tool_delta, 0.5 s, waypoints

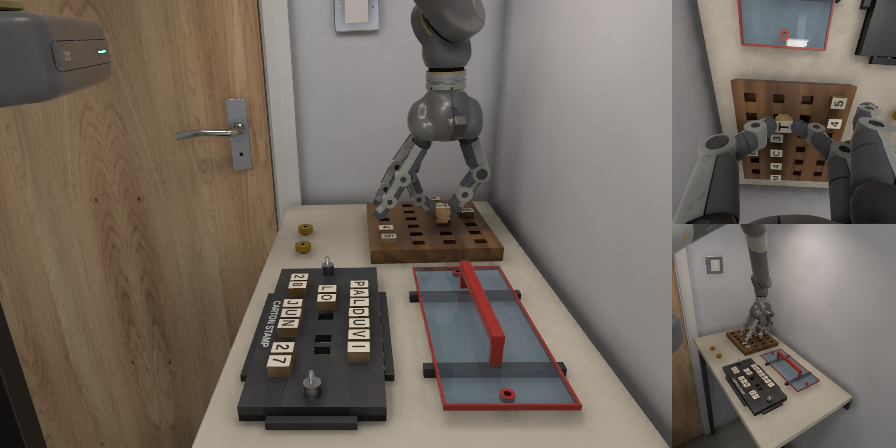R 163 266 774, 1 100 0, -100 1 3, 18, tips 0 -22 175, 30 103 173, 0 19 178, -30 100 175. Camera 354, -1 36 93, 100 4 0

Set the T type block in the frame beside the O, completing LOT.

R609583482499500499486t500514495i500506496m500477491r500499500
